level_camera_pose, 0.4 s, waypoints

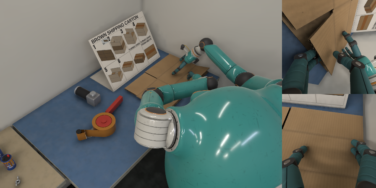R 220 938 1224, -50 82 29, 48 -1 88, 116, tips 0 -67 145, 12 65 147, -12 66 146. L 266 930 1080, -21 59 78, -30 -80 53, 20, tips 0 19 145, 12 -17 146, -12 -18 147. Base. Camera 1786, 0 69 73, 100 0 0
R555734556450582529548499588116t500500500i500500500m500500500 L566732520479559578470420553020t500500500i500500500m500500500 B500500500

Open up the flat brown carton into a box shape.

R555737556452583529548498588101t500505502i500501500m500493502 L566733520479559578470420553005t500492500i500508500m500508500
